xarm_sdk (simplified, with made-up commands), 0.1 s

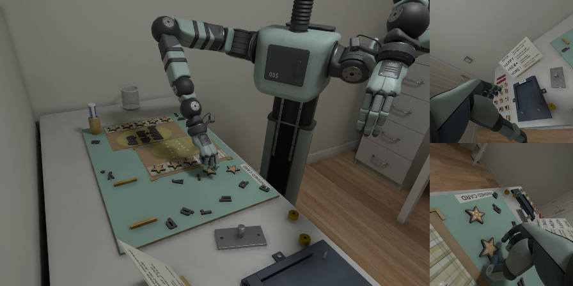R 442 -106 31, 0 0 -100, 41 91 0, 19, tips 13 17 91, 14 61 91, 5 36 62, -8 34 55. L 504 295 347, 0 0 -100, -100 0 0, 81, tips 13 10 103, 18 -89 104, 3 -89 105, -11 -90 102. Base. Camera 1115 298 584, -75 -43 -50, -52 85 5
right.set_servo_cartesian([442.3, -105.8, 30.9, 180.0, 0.1, 155.7])
right.set_gripper_position(201)
right.move_thumb(13.3, 17.1, 90.9)
right.move_index(13.7, 61.2, 91.4)
right.move_middle(5.2, 36.4, 62.3)
right.move_ring(-8.1, 33.8, 55.0)
left.set_servo_cartesian([504.3, 295.3, 346.6, 179.9, -0.1, -90.0])
left.set_gripper_position(850)
left.move_thumb(12.6, 10.3, 103.3)
left.move_index(17.7, -89.0, 104.3)
left.move_middle(3.4, -89.5, 105.3)
left.move_ring(-10.6, -90.1, 102.1)
base.move(0.0, 0.0, 0.0)

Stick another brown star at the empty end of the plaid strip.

right.set_servo_cartesian([442.0, -106.0, 26.3, 179.9, 0.1, 155.7])
right.set_gripper_position(211)
right.move_thumb(13.3, 16.1, 90.9)
right.move_index(13.5, 61.7, 91.4)
right.move_middle(5.3, 36.5, 61.9)
right.move_ring(-8.1, 33.8, 55.1)
left.set_servo_cartesian([504.3, 295.5, 346.5, 179.9, 0.0, -90.0])
base.move(-0.2, 0.0, 0.0)
